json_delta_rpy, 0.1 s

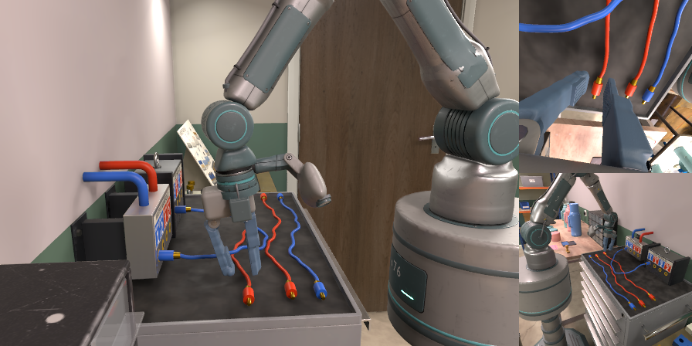R 494 77 1014, -14 1 -99, -99 6 14, 28. Camera 567 707 1336, -14 -96 -24, -99 14 0

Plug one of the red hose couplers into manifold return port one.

{}
